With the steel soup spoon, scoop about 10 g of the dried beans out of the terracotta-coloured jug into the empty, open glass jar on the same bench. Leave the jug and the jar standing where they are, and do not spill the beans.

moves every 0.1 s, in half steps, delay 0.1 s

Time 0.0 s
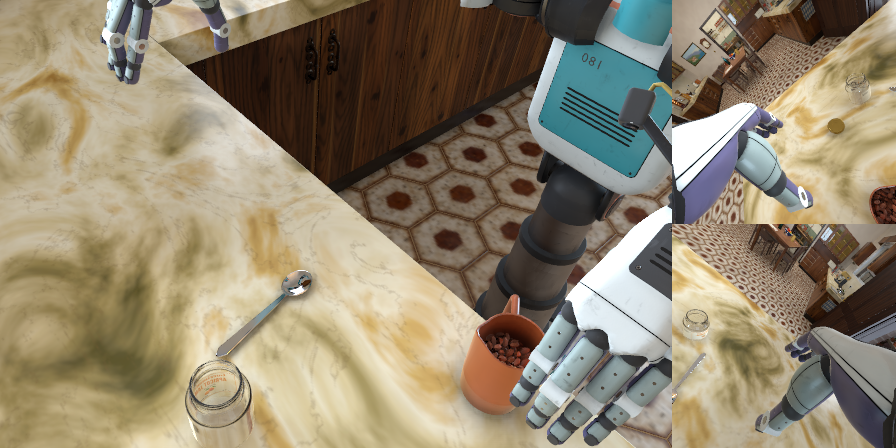C547 R457583389500600500424500435093t515490622i521603619m504605623r487605619l472601598e487582471 L546592305500600500576500565093t515510622i521397619m504395623r487394619l472398598e636580297

hold
Rm500499500
Ri498500500m500485501r500493502l500498501
Ri496500500m500461494r500464501l501481507
Ri495500500m501442477r501442485l504457503
Rm502449466r503439464l509440482
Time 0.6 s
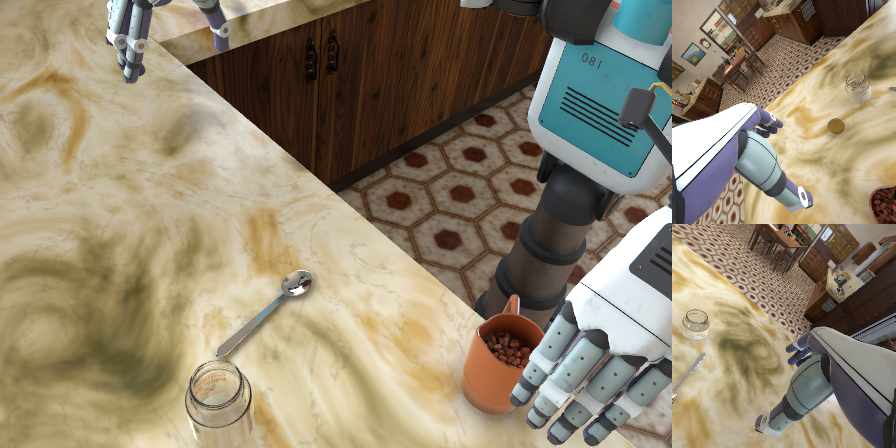C547 R457583389500600500424500435080t515490622i518603619m504566617r487570620l473581605e487582471 L546592305500600500576500565093t515510622i521397619m504395623r487394619l472398598e636580297

Rm502471471r504462462l509452467
Rr503484472
Rm501497493l503493484
hold
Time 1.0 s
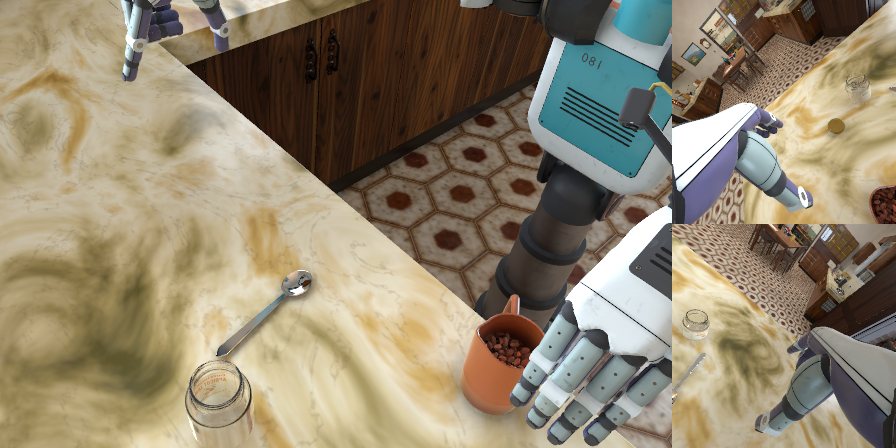C547 R457583389500600500424500435065t515490622i516603619m506537588r491532581l481533573e487582471 L546592305500600500576500565093t515510622i521397619m504395623r487394619l472398598e636580297

R502502498500498500500t500504500i499497501r500500497l501499498 L503498496500502500500
R503508494500494500500t500508500i499494502r500500498 L506498491500506500500
R506518489500486500500t500510500i499491503 L511500484500510500500
R511528484500478500500t500510499i500490502 L517500477500516500500
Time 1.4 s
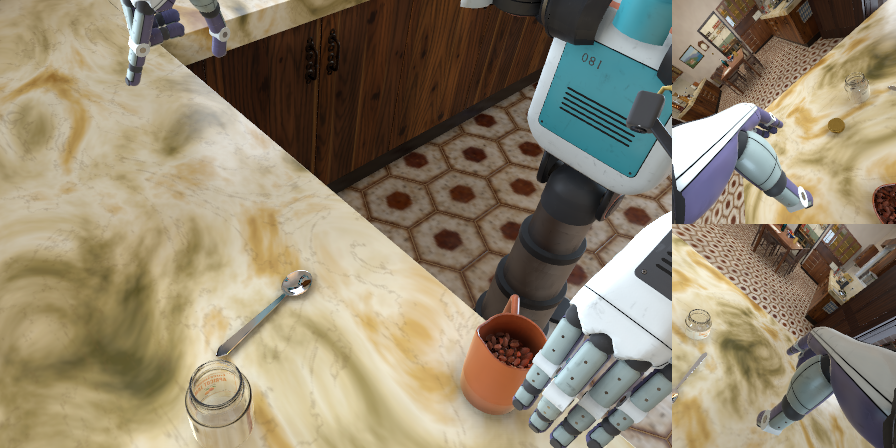C547 R457584388500600500427500432057t515496622i515599620m507536587r491532578l481532571e487582471 L547592303500600500578500563093t515510622i521397619m504395623r487394619l472398598e637580297

R514538478500472500500t500510496i500490497 L520500471500520500500
R516546472500466500500t500511489i500490491 L520500469500520500500
R518550471500464500500t500510487i500490486 L520498469500520500500
R518550471500464500500t501510489i501490487 L521498467500520500500
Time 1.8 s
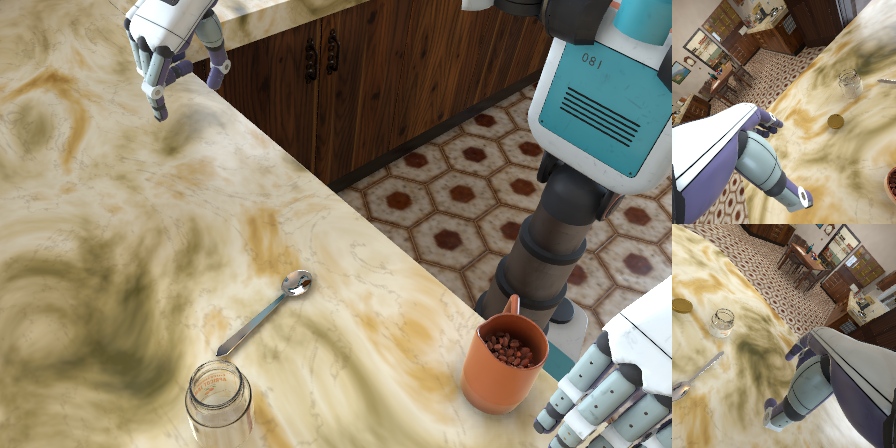C547 R461595381500600500447500415033t515511613i515584613m507536587r491532578l481532571e487589471 L552592296500600500587500549093t515510622i521397619m504395623r487394619l472398598e646582298

R518550471498464500500t501509493i502490492 L522500470500520500500
R516550471498464500500t502510495i502490497 L522500470500518500500
R516550472500464500500t501510497i501491499 L520498469500518502500
R516550472500464500500t501506498 L520498469500520500500
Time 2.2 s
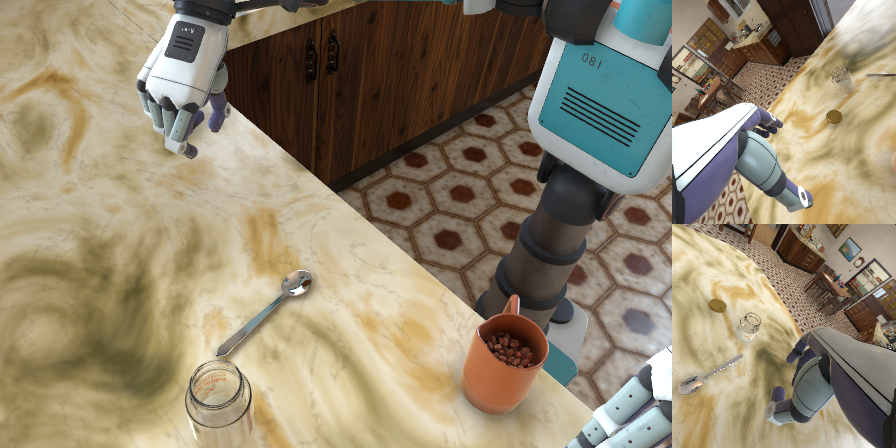C547 R465606375500600500473500404015t517523605i517571606m507536587r491532578l481532571e487594469 L556592289500600500594500535093t515510622i521397619m504395623r487394619l472398598e651583299

R518550471500464500500i500496499 L520500469500520500500
R516550471500464500500t500501500i500498500 L520500469500520500500
R518550471500462500500t500502500 L517500475500516500500
R516550471500464500500t499499500i500499500 L512498482500510500500
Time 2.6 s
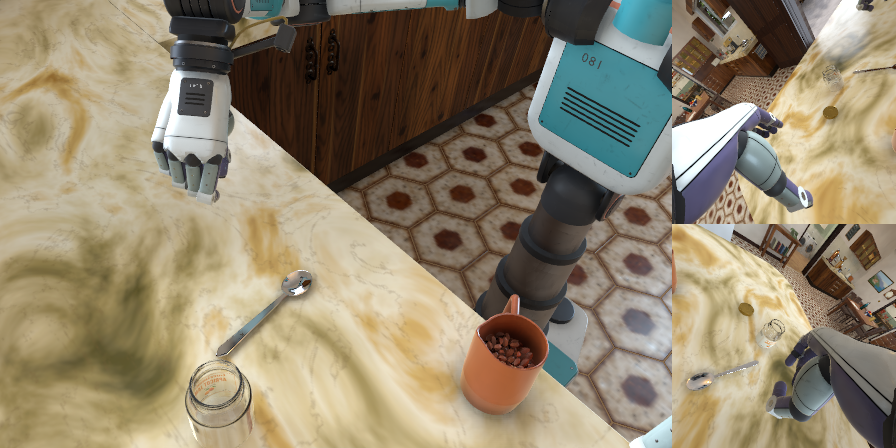C547 R468617368500600500501500400010t517527604i518568605m507536586r491532578l481532571e488600464 L560592282500600500598500521093t515510622i521397619m504395623r487394619l472398598e654583299

R516550471498464500500t500504498i501494497m500499498r500499498l501500498 L508498491500506500500
R518548473498464500500t500501500i500499500m499500500r500500499l501500500
R519548475500464500500t500503499i500497499r500500499l501500500 L503498505
R518550471500464500500t500500501i499503501m500501501r500500501 L502498502
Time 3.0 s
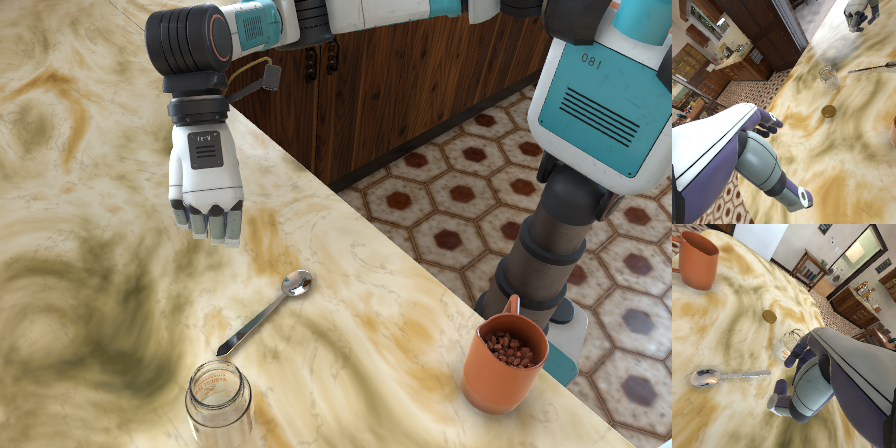C547 R471627363500600500525500403006t517529603i518565604m506536586r492531578l482532570e488604459 L561592282500600500598500518093t515510622i521397619m504395623r487394619l472398598e654583299

R517552467500464500500 L500500498
R516550471500464500500e507512454 L502500498
R515548476500466500500e506508458
R513546484500468500500 L504498503
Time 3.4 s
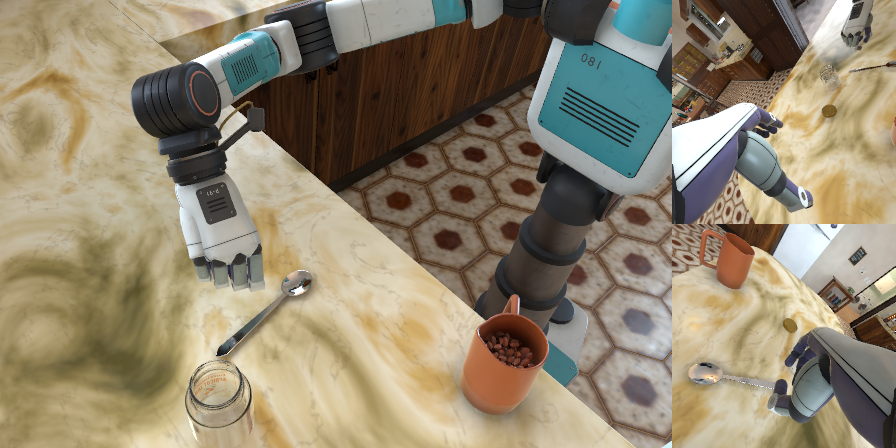C547 R475639356500600500551500414008t517529604i518567605m506537586r492531579l482532571e490608449 L561592281500600500598500519093t515510622i521397619m504395623r487394619l472398598e655583300

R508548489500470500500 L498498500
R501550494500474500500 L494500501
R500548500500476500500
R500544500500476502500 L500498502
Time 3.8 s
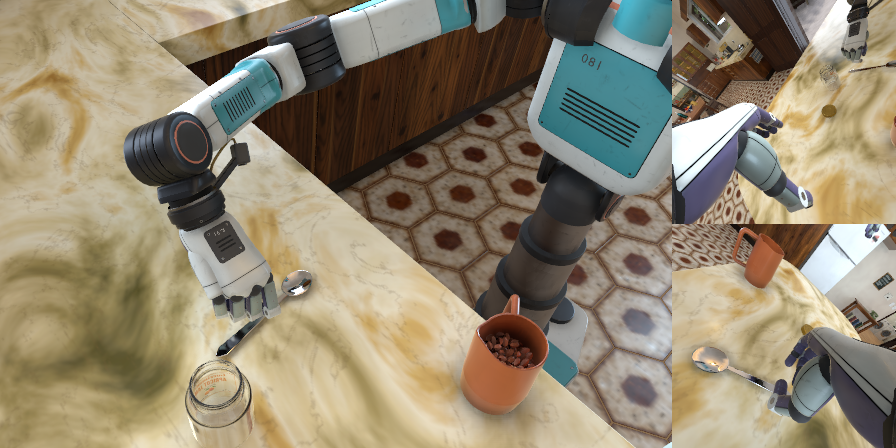C547 R477651354501600500570500429008t517529604i518567605m506537586r492531579l482532571e493612440 L561592282500600500598500519093t515510622i521397619m504395623r487394619l472398598e655584300

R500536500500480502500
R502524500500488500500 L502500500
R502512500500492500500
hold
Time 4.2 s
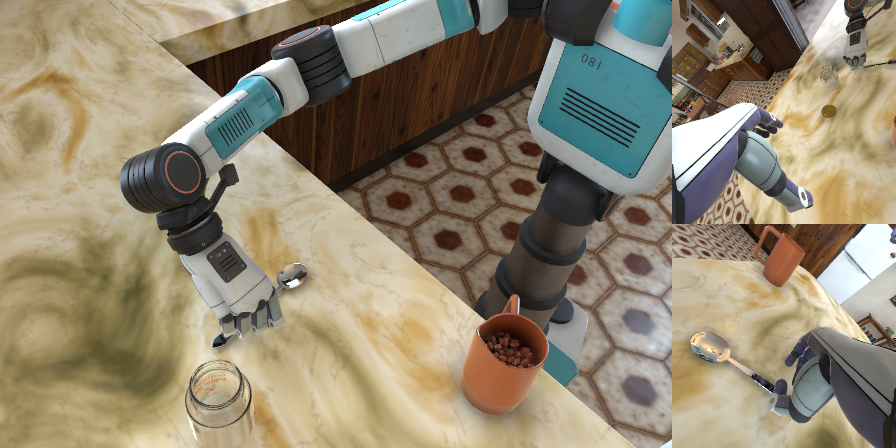C547 R477657354500600500578500437008t517529604i518567605m506537586r492531579l482532571e494613436 L561592282500600500598500519093t515510622i521397619m504395623r487394619l472398598e655584300

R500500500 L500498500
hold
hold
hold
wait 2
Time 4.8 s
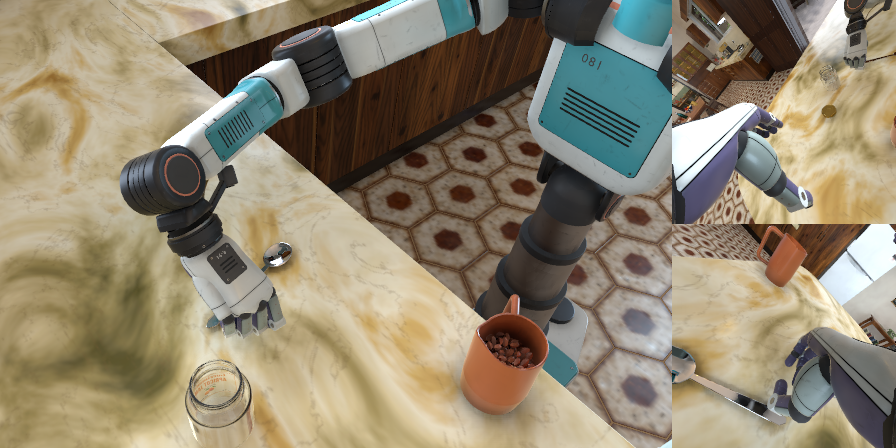C547 R477657354500600500578500438008t517529604i518567605m506537586r492531579l482532571e494613436 L561592281500600500598500519093t515510622i521397619m504395623r487394619l472398598e654584299

L502498500
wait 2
R500498502
R496498511500498500500
R490496522500496500500
R479496543500490500500
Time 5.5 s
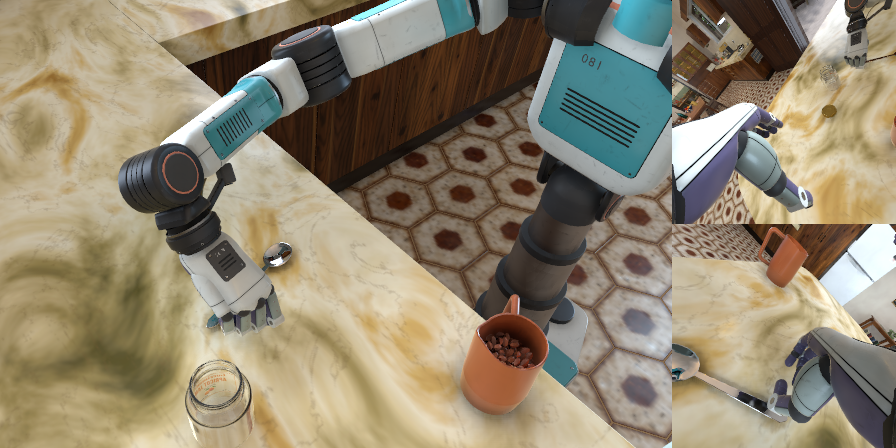C547 R476657355500600500579500438008t517529604i518567605m506537586r492531579l482532571e494613436 L561592281500600500598500519093t515510622i521397619m504395623r487394619l472398598e654584299

R473498556500488500500
R477516542500490500500
R490534522
R498534508
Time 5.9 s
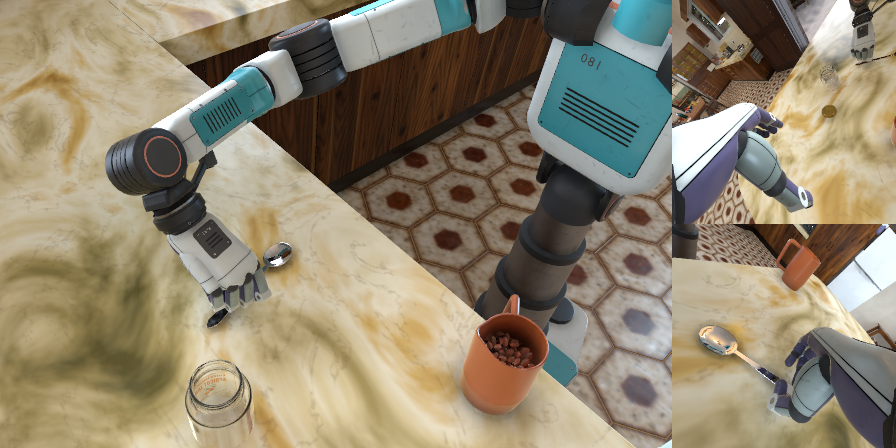C547 R471661365500600500583500445008t517529604i518567605m506537586r492531579l482532571e493614441 L561592281500600500598500519093t515510622i521397619m504395623r487394619l472398598e654584299

R502522502
R502516502
R500514502
Ri500500501
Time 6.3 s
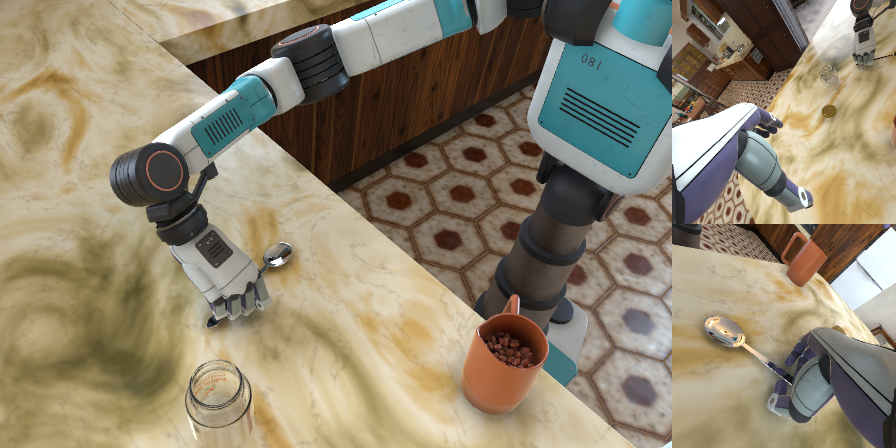C547 R471664365500600499583499444008t517529604i518567604m506537586r492531579l482532571e494615441 L561592281500600500598500519093t515510622i521397619m504395623r487394619l472398598e654583299

R500510502
Ri500500502
Rt501499500
R500510502502498500500t501501500i500500502 L498500498
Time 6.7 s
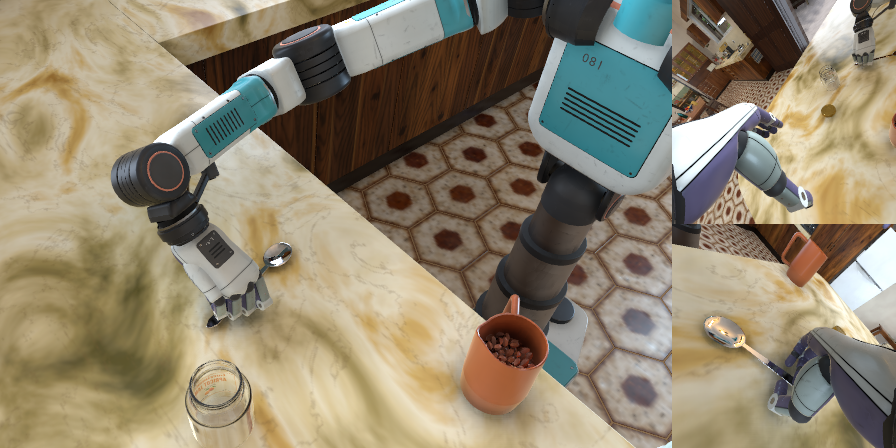C547 R471664365500600499583499444007t517529604i518565604m506537586r492531579l482532571e494615441 L562592282500600500598500519093t515510622i521397619m504395623r487394619l472398598e655584300

Rt500505500i500497501
R497510504i500497501 L496500499
R497508504i500497501
R497506504502500500500t500502501i500497501 L498498502
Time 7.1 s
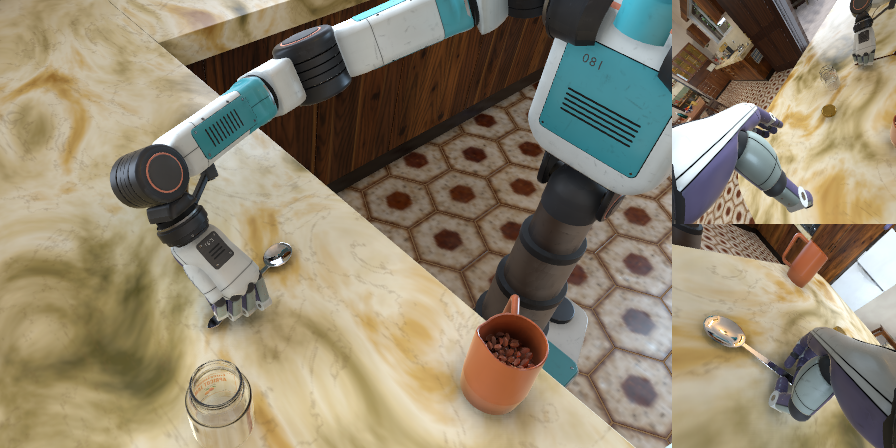C547 R471664365500600500584500445002t517533603i518562603m506537586r492531579l482532571e494615440 L561592281500600500598500519093t515510622i521397619m504395623r487394619l472398598e655584300

R500506502t500502501i500497501 L502498502
R500504502t500502500i500496500
Rt500498500i500500501 L500500500
Rt500501498i500499499m500499499r500500498l500500499
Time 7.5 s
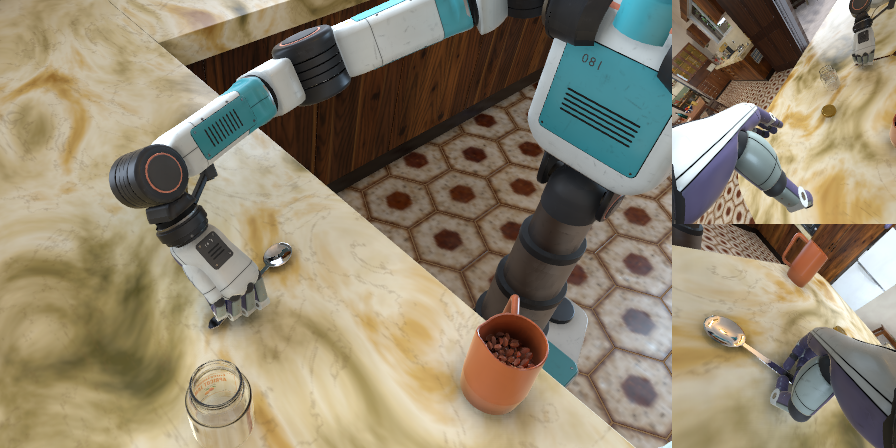C547 R471664365500600500584500445000t517534604i519559604m506537586r492531579l482532571e494615440 L562592281500600500598500519093t515510622i521397619m504395623r487394619l472398598e655584300

Rt501503498i501498499m500498496r500499496l501499497
Rl501499496
Ri500497499m500498496r500499496l502499496
R500504502m500498496r500499496l502499496
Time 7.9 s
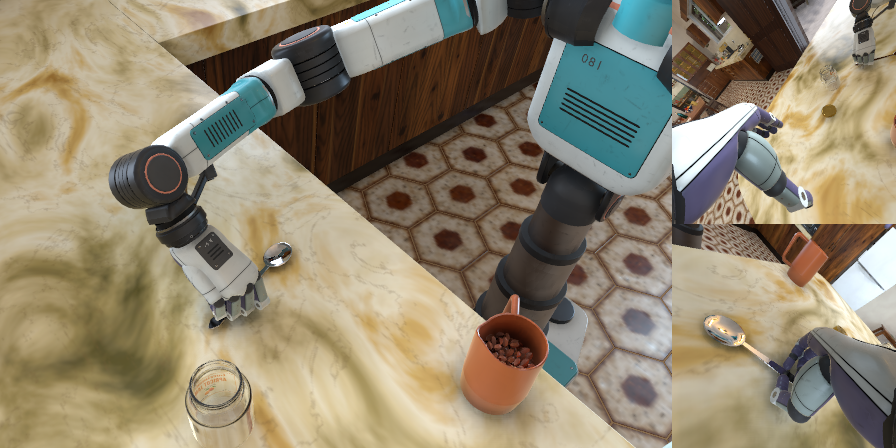C547 R471664365500600500584500445000t518536603i519559603m506535583r492530575l482531567e494615440 L561592281500600500598500519093t515510622i521397619m504395623r487394619l472398598e654584299

Rt500502499m500498496r500499496l501500497
Rm500499496r500499496l501500498
R500504502 L500500500
Rm500500497r500500497l500500499 L502498500
L502498500
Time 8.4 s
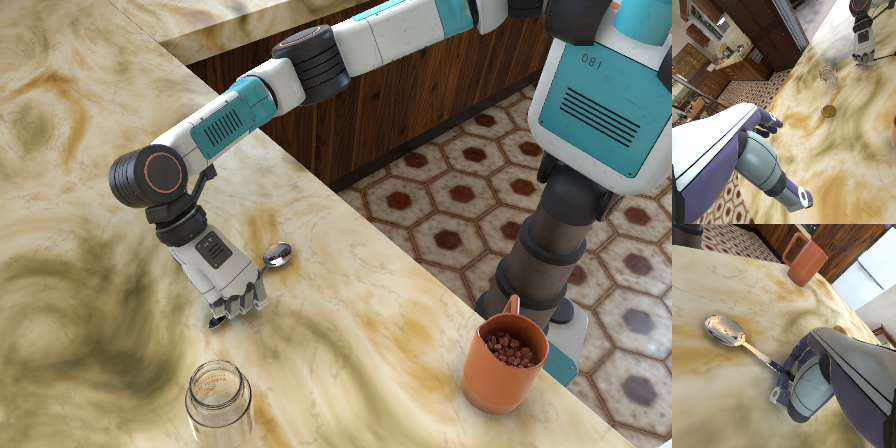C547 R471664365500600500584500445000t518536603i519559603m507533578r492529571l483531563e494615440 L561592282500600500598500519093t515510622i521397619m504395623r487394619l472398598e655584299

hold
Rr500500497 L500500500
R502500502
R500496502 L498500500
R500490502
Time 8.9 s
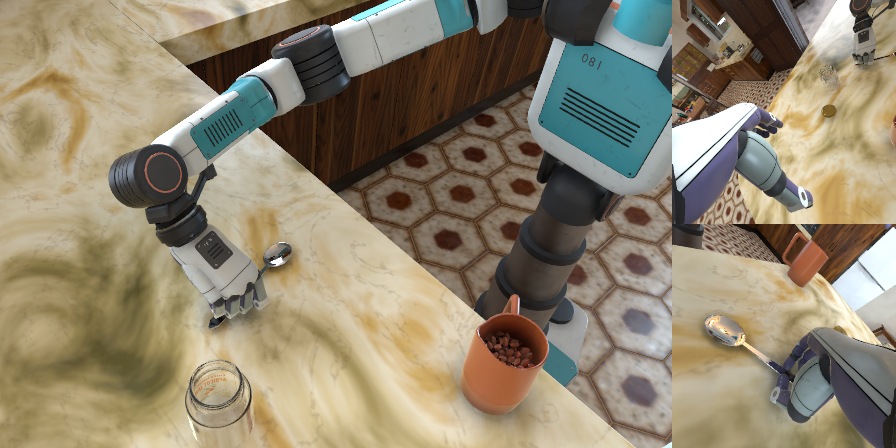C547 R471664365500600500584500445000t518536604i519559603m507533576r492529569l483531562e494615440 L561592281500600500598500519093t515510622i521397619m504395623r487394619l472398598e655584299

R500486500
R500480500t500504498i501495498m500500499l501500499
R500472500i501494498m500500497r500500496l501500498
R500458500t500505498m500499496l501500497
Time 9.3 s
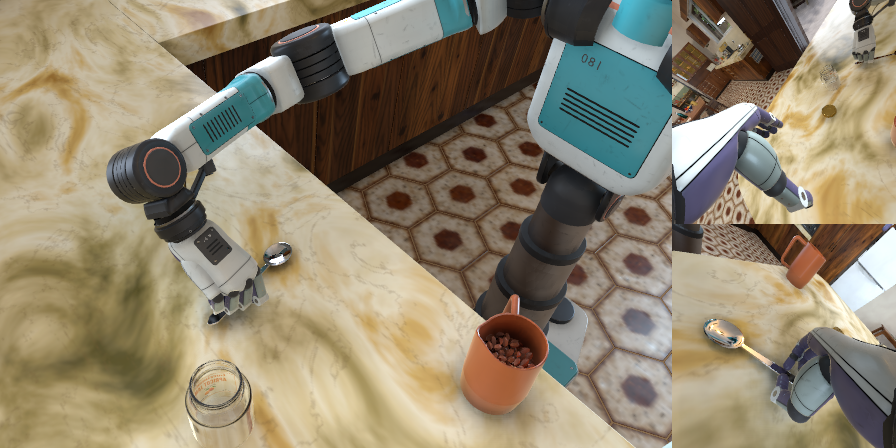C547 R471661365500600501584500445000t518536604i519559603m507533576r492529568l483530561e493613440 L561592281500600500598500519093t515510622i521397619m504395623r487394619l472398598e654584299

R500446500i501494497m500499496r499500496
R502440500t500506497r499500497l501501498
R504436499500502500500m500500498
R513428496500508502500
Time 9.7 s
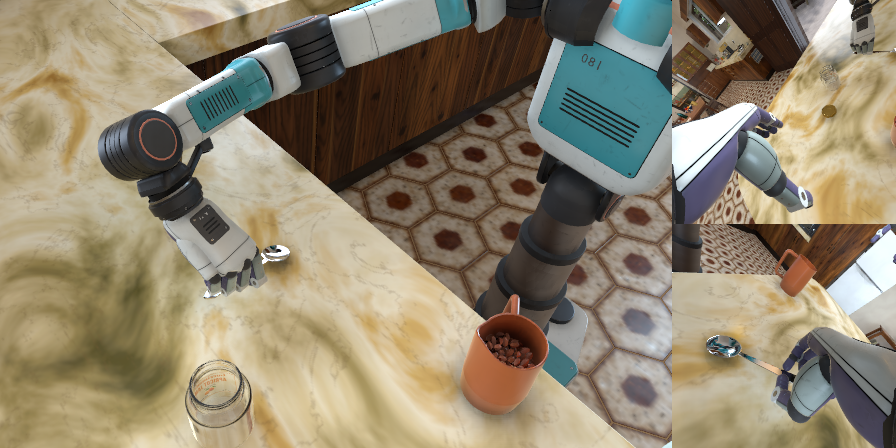C547 R471651365500600500584500445000t518536604i519558604m507532572r492529565l483531558e492610441 L561592281500600500598500519093t515510622i521397619m504395623r487394619l472398598e654584299

R526418493499514504500e489474524
R537408489499520506500
R542408486498524508500
R544408484497526507500 L498500500
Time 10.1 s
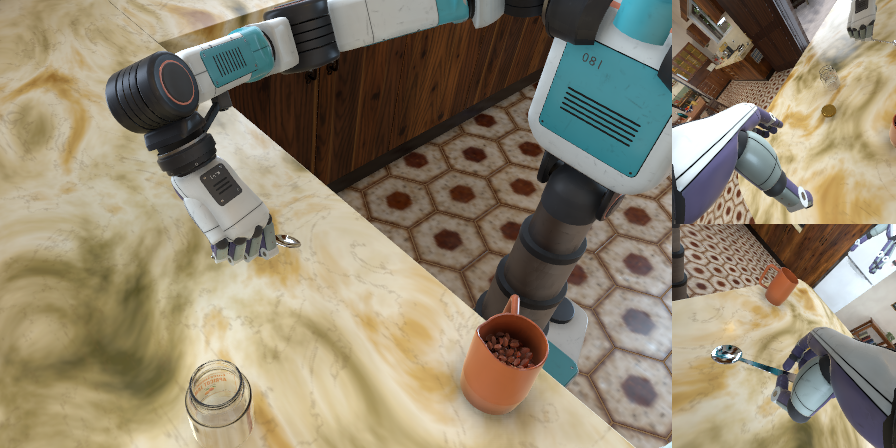C547 R476633363497600500578503437000t518536604i519558604m507532570r492529564l483531557e490604445 L562592282500600500598500519093t515510622i521397619m504395623r487394619l472398598e655583300

R544408484497528507500 L500500500
R551416481496530509500 L502498502
R555430480496532509500
R559448479496534509500 L502500500
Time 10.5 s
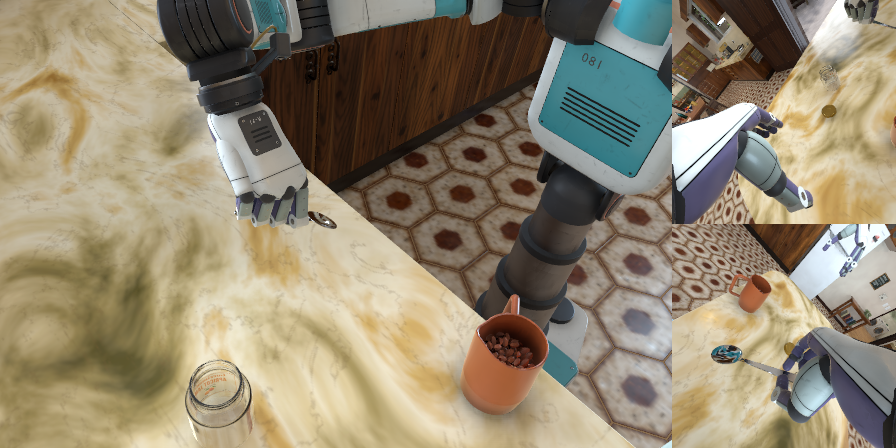C547 R486613359489599499562506422000t518536604i519558604m507532570r492529564l483531557e488599447 L561592281500600500598500519093t515510622i521397619m504395623r487394619l472398598e654584300

R559464479496534509500
R559480479494534509500
R557490479494534509500
R557496479496534509500
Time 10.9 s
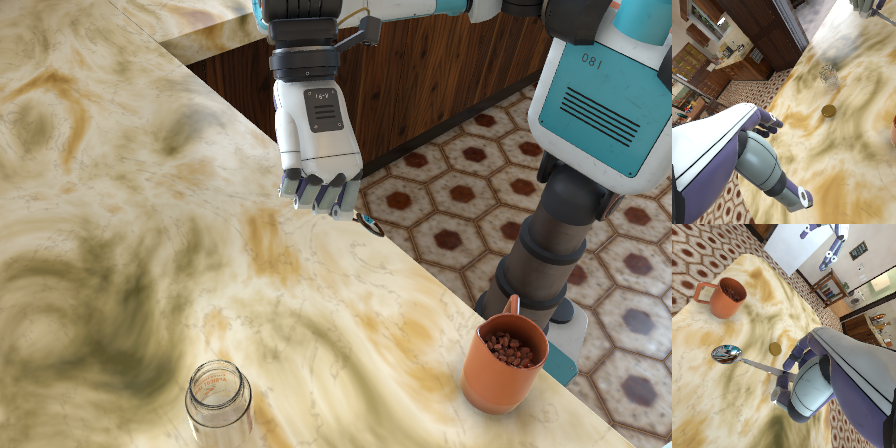C547 R500605354480598500536507407000t518536604i519558604m507532570r492529564l483531557e487595445 L561592281500600500598500519093t515510622i521397619m504395623r487394619l472398598e655584300

R557500479496534509500
R557500479496534509500e505482462
R557498479496534509500
R557498479496534511500
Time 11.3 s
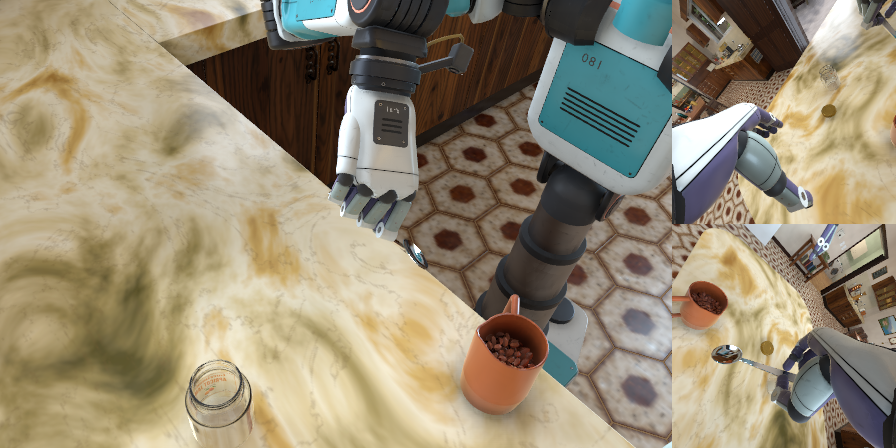C547 R512604349473596503510506401000t518536604i519558604m507532570r492529564l483531557e489591436 L561592281500600500598500519093t515510622i521397619m504395623r487394619l472398598e655583300

R557500479496534511500
R557500479496534509500
R557502479496532509500e526470432
R555512480498526512500e526452440
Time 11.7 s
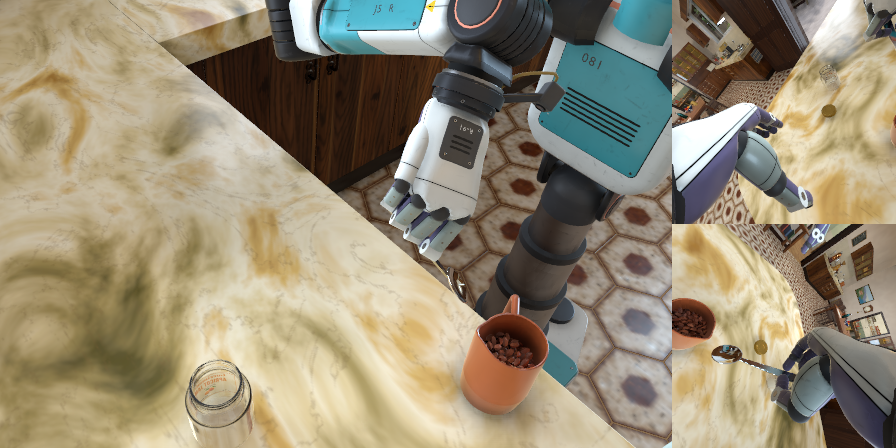C547 R523605345468594507486503401000t518536604i519558604m507532570r492529564l483531557e492589425 L561592281500600500598500519093t515510622i521397619m504395623r487394619l472398598e655583300

R550524483500518510500e526448450
R537526489501510506500e519464467
R519520496501502504500e512482482
R506510499e503490496
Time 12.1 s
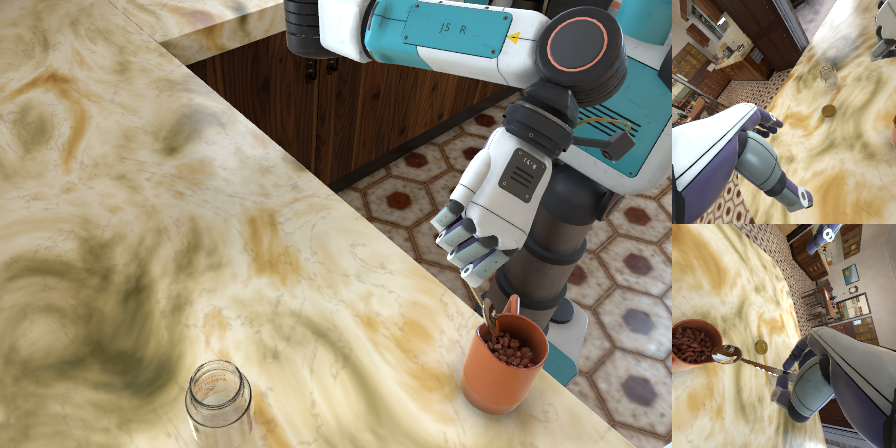C547 R534609341462592512472501404000t518536604i519558604m507532570r492529564l483531557e498579414 L562592281500600500598500519093t515510622i521397619m504395623r487394619l472398598e655584300

R502502500e500500500
Re500502500
hold
R502500500
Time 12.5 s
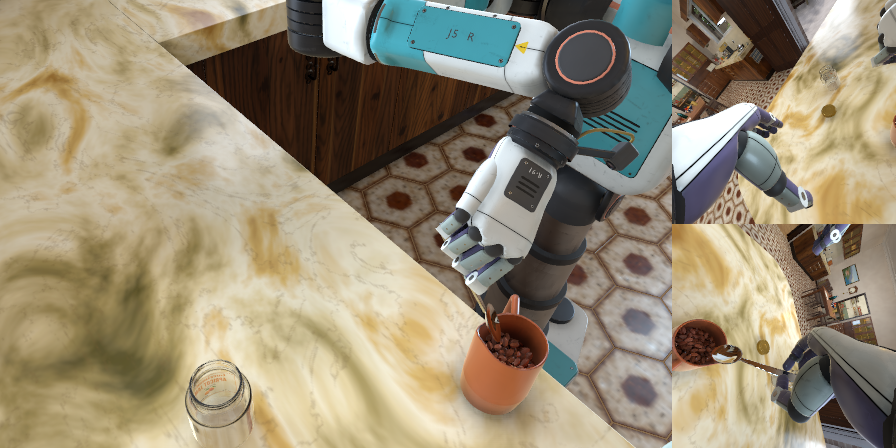C547 R534610341461591512472501404000t518536604i519558604m507532570r492529564l483531557e498579414 L561592281500600500598500519093t515510622i521397619m504395623r487394619l472398598e655584300

R506508501500502498500e505494495
R509516498502504498500e503490494
R513528494504504499500e509486487
R519538496505504497500e511488484
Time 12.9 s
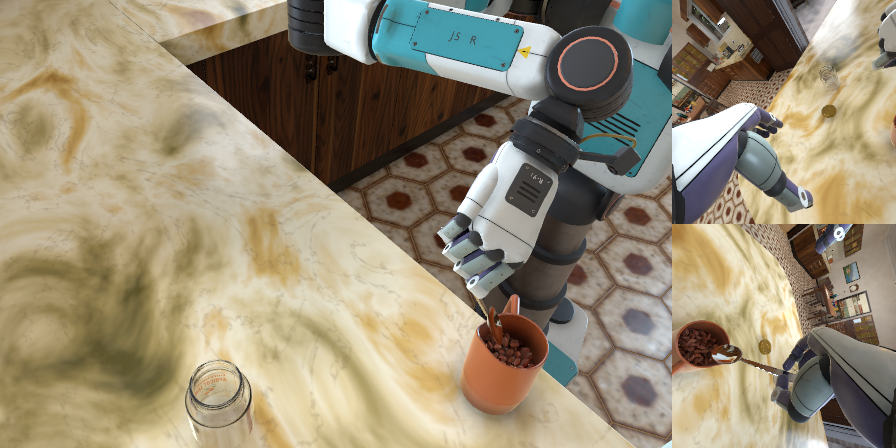C547 R535613341462592514470502404000t518536604i519558604m507532570r492529564l483531557e499577412 L561592281500600500598500519093t515510622i521397619m504395623r487394619l472398598e655584300

R517536495503502494500e508488489
R513532496501502494500e503500494
R511526498499500494500e500512498
R511526498498500491500e498520502
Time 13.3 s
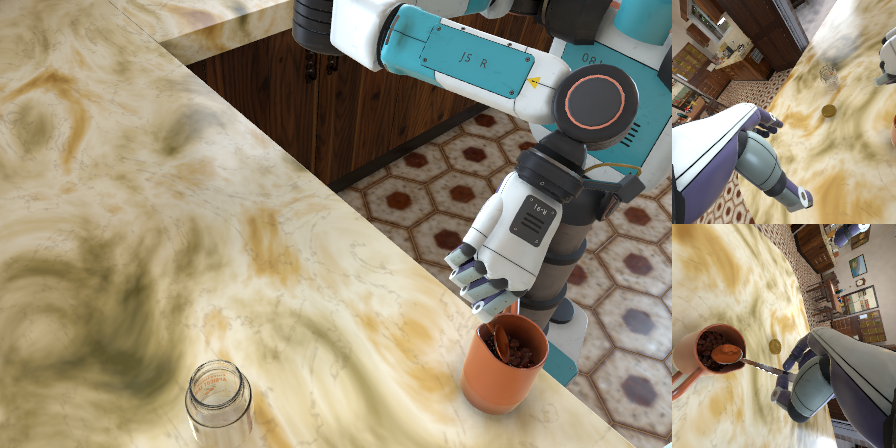C547 R539621340466592516469505405000t518536604i519558604m507532570r492529564l483531557e500577410 L561592281500600500598500519093t515510622i521397619m504395623r487394619l472398598e655583300

R511524498498500491500
R510524500497500493500
R508522500497500495500
R506518499499500496500t500505497i501496498
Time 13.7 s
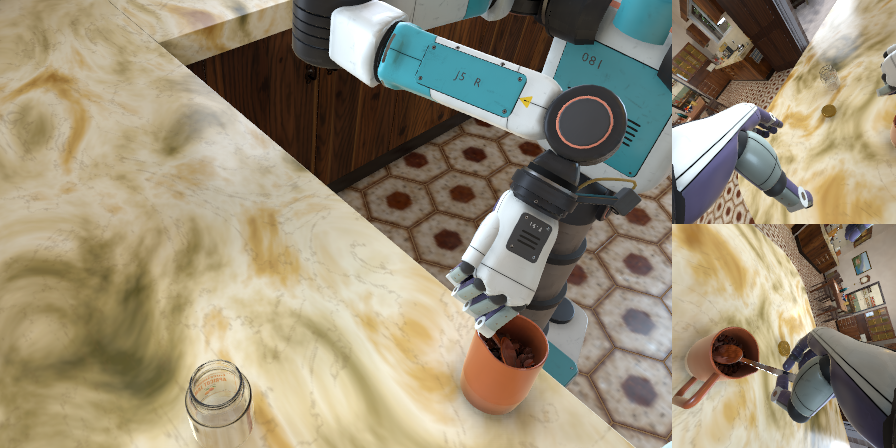C547 R541627339471595515469505405000t518536604i519558604m507532570r492529564l483531557e500581411 L561592281500600500598500519093t515510622i521397619m504395623r487394619l472398598e655583300

R504510499t500502499i500499499l501500500
Rt500499500i500501500r501500500l500500499
Rr500500501l500500501
Rt500498500i500501500r499500500l500500501
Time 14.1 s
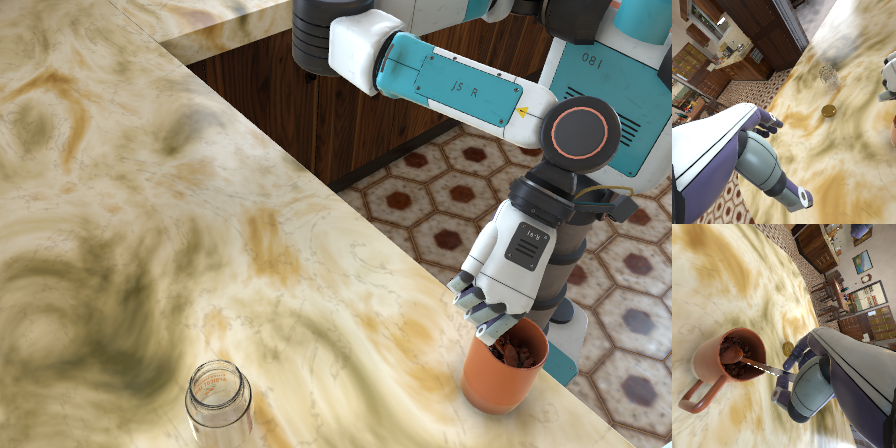C547 R542629339472595514469505405000t517536604i519559604m507532570r492529564l483531557e500582410 L561592281500600500598500519093t515510622i521397619m504395623r487394619l472398598e655583300

Rt500497500i499504501m500500503r499500503l500499504
Rt500494500i499507501m500502506l500500504
Rt500491501i499509501m500501506r500501510l500501509
Rt499490501i499510501m500502510l500501505
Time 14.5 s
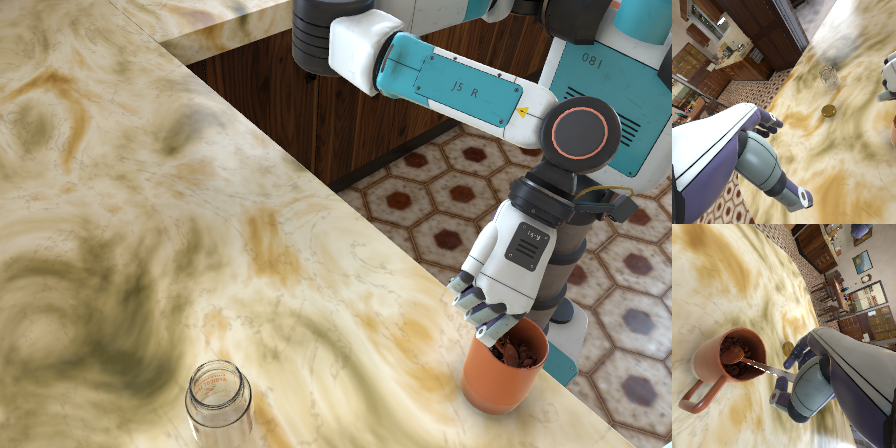C547 R542629339472595514469505405003t518531604i518564605m507533575r492529568l482531560e500582410 L561592281500600500598500519093t515510622i521397619m504395623r487394619l472398598e655583300

Rt499491501i499510500m499502508r500501507l501500506
Rm499502508r500501504l500501506
Ri499503500m500502505
Rm500501503l500501502
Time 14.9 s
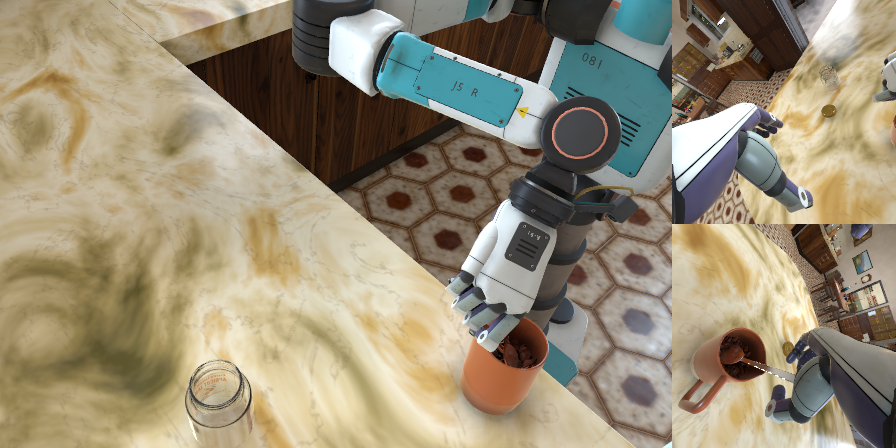C547 R542629339472595514469505405019t517521605i517575605m506535584r492531577l482531568e500582410 L561592281500600500598500519093t515510622i521397619m504395623r487394619l472398598e655583300

Rl500501501
hold
R502496500l500500501
R504494501
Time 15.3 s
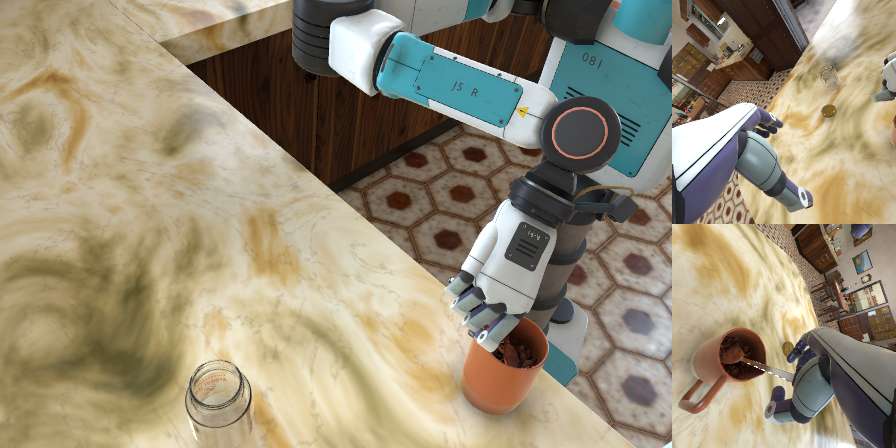C547 R542629339472595515469505405020t517520605i517575605m506536586r492531578l482532570e500582410 L561592281500600500598500519093t515510622i521397619m504395623r487394619l472398598e655583300

R508490500
R511484498
R513480494
R515478495
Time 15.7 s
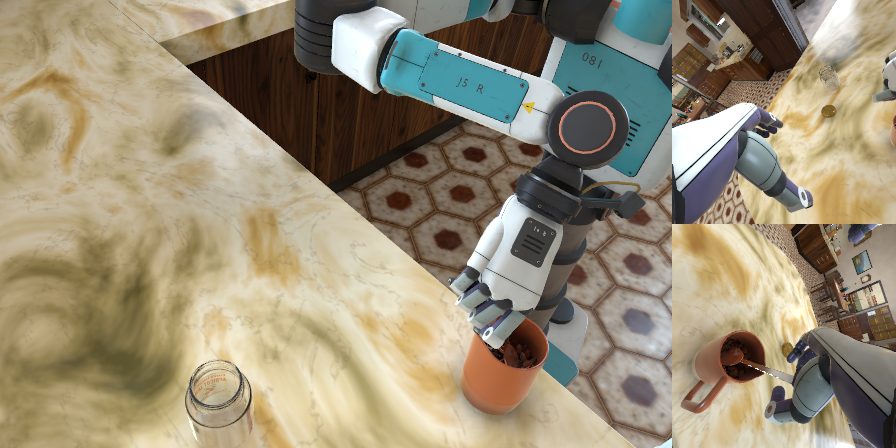C547 R543626339472595514469505405020t517520605i517575605m506536586r492531578l482532570e501580409 L561592281500600500598500519093t515510622i521397619m504395623r487394619l472398598e655583300

R515478495
R511482496
R509488498
R506492499
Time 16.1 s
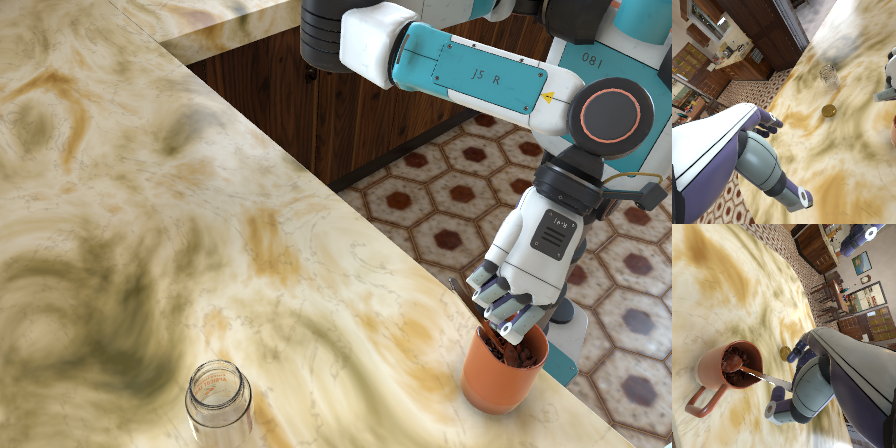C547 R546622338472595514469505405020t517520605i517575605m506536586r492531578l482532570e502579407 L562592281500600500598500519093t515510622i521397619m504395623r487394619l472398598e655583300

R502496500 L500498502
R500498502
hold
hold
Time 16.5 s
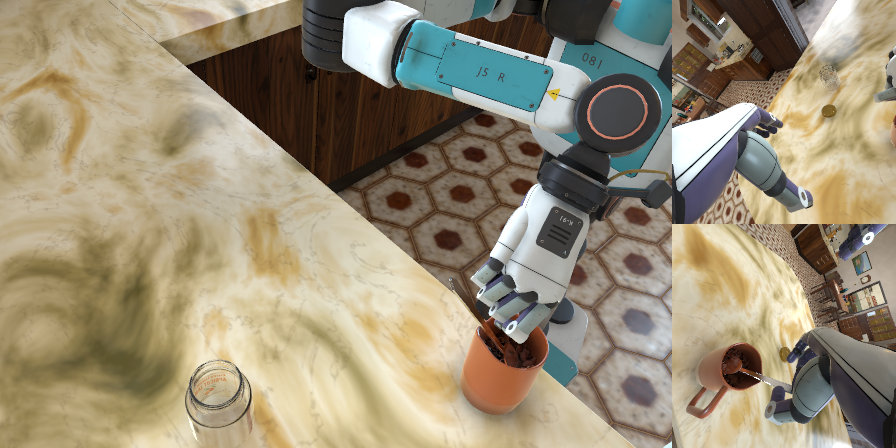C547 R547621337472595514469505405020t517520605i517575605m506536586r492531578l482532570e503578406 L561592281500600500598500519093t515510622i521397619m504395623r487394619l472398598e655583300

hold
hold
hold
hold
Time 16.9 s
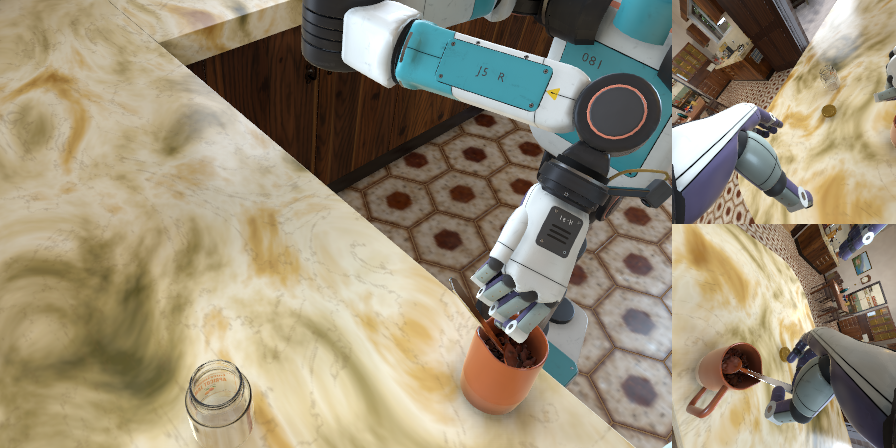C547 R547621337472595514469505405020t517520605i517575605m506536586r492531578l482532570e503578406 L561592281500600500598500519093t515510622i521397619m504395623r487394619l472398598e655583300

hold
Ri500501501m500501501
Rt501496506i500507509m499505508
R502498502t502486513i502517514m498525529
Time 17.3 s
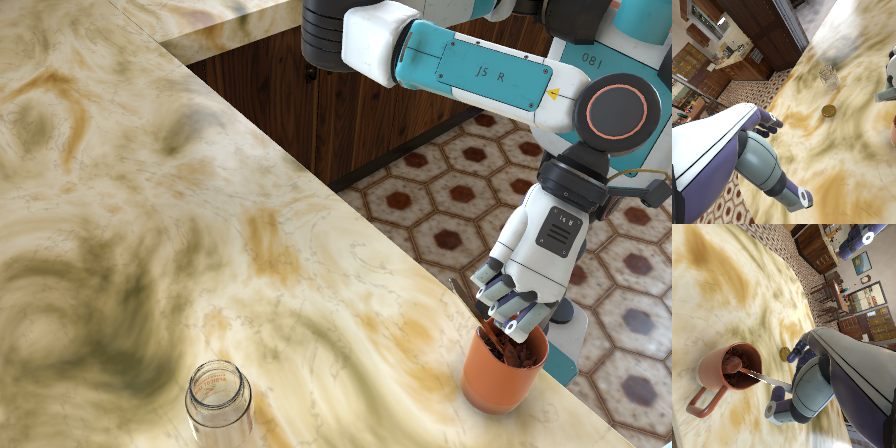C547 R547621337472595514469505405023t517519607i516578608m506537588r492531578l482532570e503578406 L561592281500600500598500519093t515510622i521397619m504395623r487394619l472398598e655583300

Rt500476515i505524511m499547535
Rt496475510m501554525
R502498502t499484504i505508501m502539510 L502498502
Rt500492501i503504500m502526501
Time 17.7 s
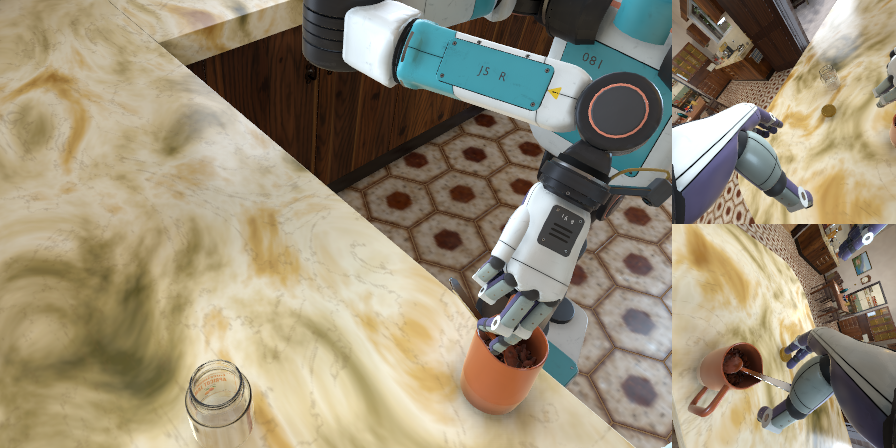C547 R547621338472595514469505405088t515493622i522601619m506592623r492531578l482532570e503578406 L562592282500600500598500519093t515510622i521397619m504395623r487394619l472398598e655583300

R498500500t500497500 L498500500
R498498500 L498498500
hold
hold
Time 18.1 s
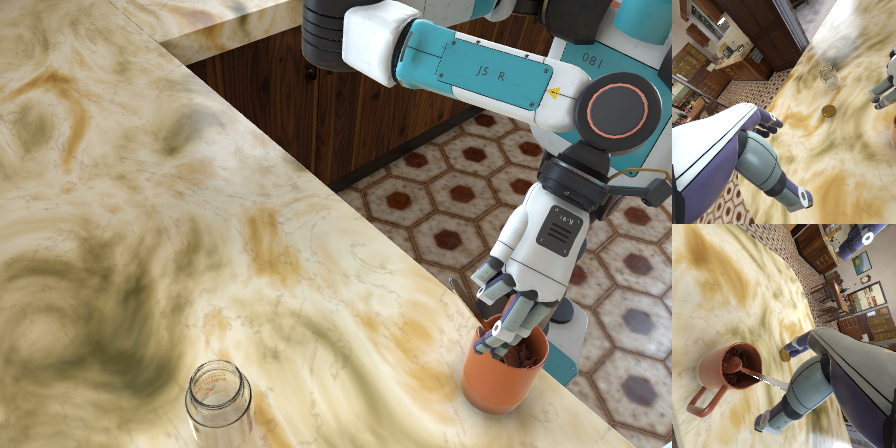C547 R547621338472595514469505405093t515490622i523603619m507605623r492531578l482532570e503578406 L561592281500600500598500519093t515510622i521397619m504395623r487394619l472398598e654583300

R502500500 L504500501
hold
hold
L500498502
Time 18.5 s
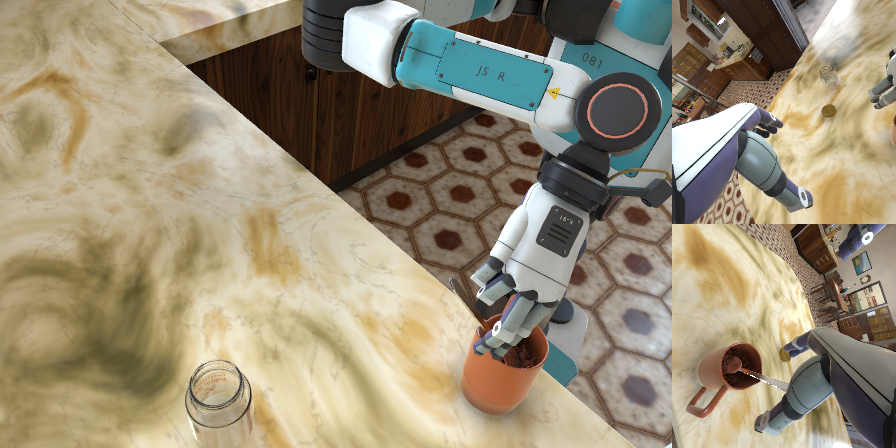C547 R547621337472595514469505405093t515490622i523603619m507605623r492531578l482532570e503578406 L562592281500600500598500519093t515510622i521397619m504395623r487394619l472398598e655583300

hold
hold
hold
hold
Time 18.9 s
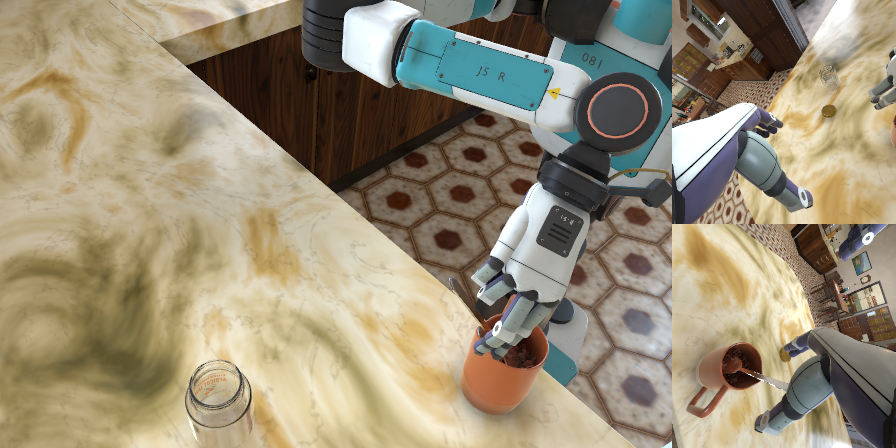C547 R547621338472595514469505405093t515490622i523603619m507605623r492531578l482532570e503578406 L561592281500600500598500519093t515510622i521397619m504395623r487394619l472398598e655583300

hold
hold
R500500502t500502500i500499501m500499500
R498502502498500500500t500505500i500496502m500495500
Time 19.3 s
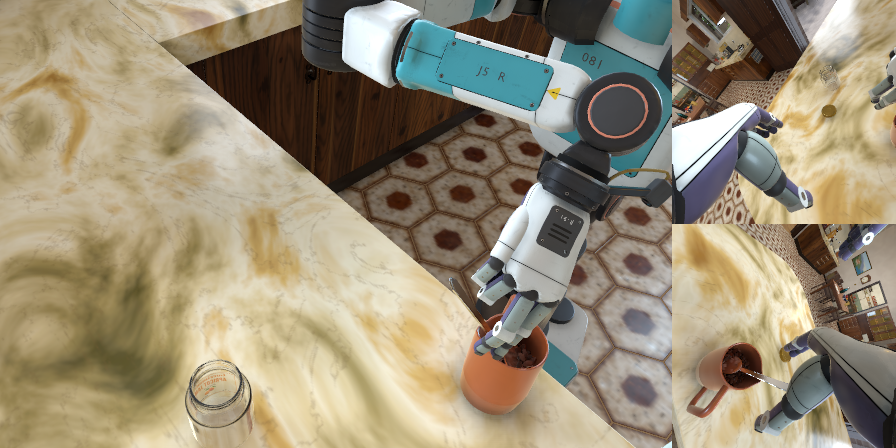C547 R547621338472595514469505405093t515490622i523603619m507605623r492531578l482532570e503578406 L561592281500600500598500519093t515510622i521397619m504395623r487394619l472398598e655583300

R498504502498498498500t500508500i500493502m500492500
R497504504498498498500t500510500i500491503m500490500
R495504503t500511500i500490503m500489500
R495506503498500500500t500511500i500491502m500489500
